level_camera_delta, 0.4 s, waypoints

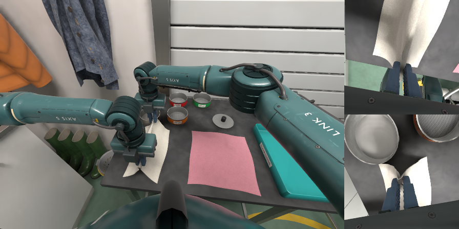R -81 406 404, 1 100 1, 100 -1 -9, 8. L -101 405 212, 0 100 0, 100 0 -10, 9. Base. Head 0 43. Camera 493, 0 68 73, 100 0 0

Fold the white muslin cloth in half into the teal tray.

R500423500500500500497 L501423500500500500496 B500500500 E500499
